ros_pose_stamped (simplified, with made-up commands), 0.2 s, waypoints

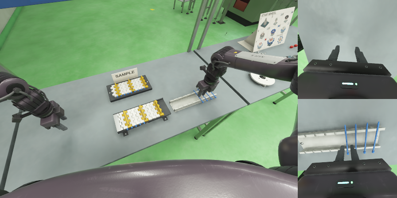R 547 -377 63, 1 0 -100, 29 -96 0, 19. L 394 396 112, 0 0 -100, 95 32 0, 50. Base. Camera 127 -6 666, 56 -5 -83, -8 -100 0
right_pose: {position: {x: 0.5473, y: -0.3766, z: 0.0627}, orientation: {x: 0.989, y: 0.147, z: 0.003, w: 0.001}}
right_gripper: {position: 0.0190}
left_pose: {position: {x: 0.3941, y: 0.3964, z: 0.1118}, orientation: {x: -0.582, y: -0.813, z: -0.002, w: 0.001}}
left_gripper: {position: 0.0498}
base: {forward: 0.0000, left: 0.0000, turn_left: 0.000}

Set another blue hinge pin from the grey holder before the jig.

right_pose: {position: {x: 0.5462, y: -0.3753, z: 0.0397}, orientation: {x: 0.989, y: 0.146, z: 0.000, w: 0.002}}
left_pose: {position: {x: 0.3939, y: 0.3971, z: 0.1117}, orientation: {x: -0.582, y: -0.813, z: -0.002, w: 0.001}}
base: {forward: -0.0003, left: -0.0001, turn_left: 0.000}
